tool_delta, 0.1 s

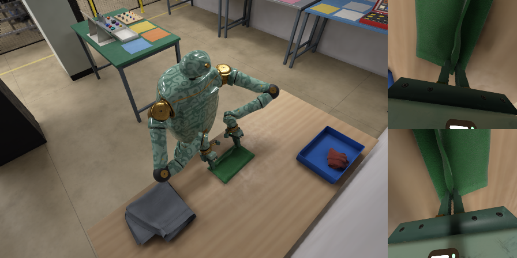R 41 1144 695, 27 92 -29, 63 -40 -66, 7. L 214 1144 855, 27 92 -30, -62 40 68, 14. Base. Camera 1975, -5 75 66, 100 6 0

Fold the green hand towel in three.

R500500499507500500512 L500500499493500500505 B500500500
